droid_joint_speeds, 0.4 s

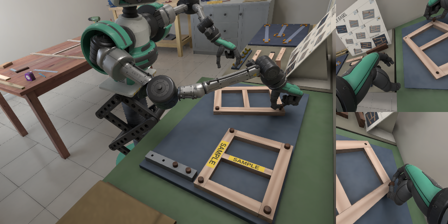R joints 73 20 -48 60 60 -65 -16, 696 -97 40, 1 0 -100, 76 65 1, 4, tips 17 33 106, 18 59 109, 7 45 64, -10 43 57, -22 42 52. L joints 120 68 -114 137 52 -67 92, 459 164 93, 4 -18 -98, -98 -18 -1, 64, tips 15 -7 124, 24 -86 125, 7 -86 125, -10 -41 66, -21 -39 60. Torso joints 190. Base. Camera 604 -828 519, -38 73 -56, 92 37 -13

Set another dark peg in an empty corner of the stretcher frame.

[-0.02, -0.02, 0.00, -0.04, -0.01, 0.04, -0.02, 1.00, 0.000, 0.003, 0.000, 0.001, -0.002, 0.000, 0.000, 0.000, 0.000, 0.000, 0.000, 0.000, 0.002, 0.000, -0.003, 0.00, 0.00, 0.00, -0.01, 0.00, 0.00, 0.00, 0.33, 0.000, 0.000, 0.000, 0.000, 0.000, 0.000, 0.000, 0.000, 0.000, 0.000, 0.000, 0.000, 0.000, 0.000, 0.000, -0.001, 0.000, 0.000, 0.000]
